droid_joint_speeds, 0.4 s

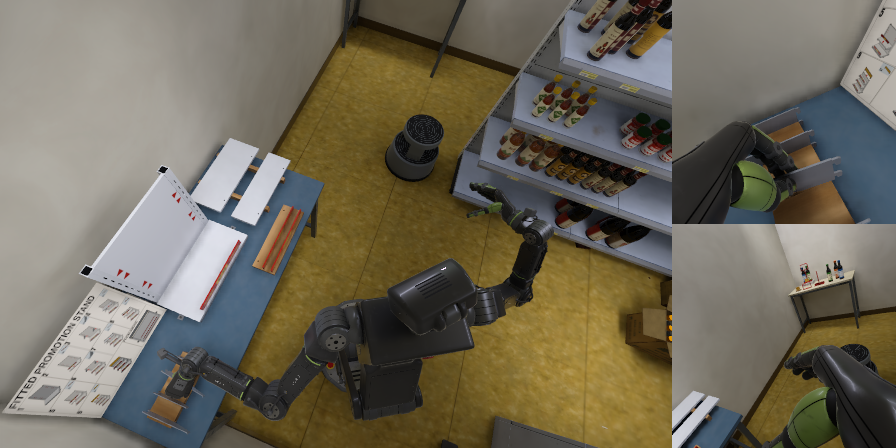R joints 10 53 42 130 85 -83 68, 388 -318 492, 36 79 -50, 92 -38 7, 96, tips 15 -12 123, 21 106 124, 4 106 125, -13 107 122, -28 104 102. L joints -43 33 65 82 13 -76 106, -28 781 99, 18 29 -94, 87 -50 1, 0, tips 14 -41 124, 24 -52 125, 6 -54 125, -10 -40 59, -21 -40 54. Torso joints 448. Base. Camera -26 292 1394, 38 -13 -91, -15 -99 8

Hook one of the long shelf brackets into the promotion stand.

[0.01, 0.01, 0.00, 0.00, 0.00, 0.00, 0.00, 0.00, 0.000, 0.000, 0.000, 0.000, 0.000, 0.000, 0.000, 0.000, 0.000, 0.000, 0.000, 0.000, 0.000, 0.000, 0.000, 0.16, 0.36, -0.17, 0.10, -0.02, -0.47, 0.19, 1.00, 0.000, 0.000, 0.000, 0.000, 0.000, 0.000, 0.000, 0.000, 0.000, -0.002, -0.004, -0.008, -0.002, -0.004, -0.007, -0.002, 0.000, 0.000, 0.000]
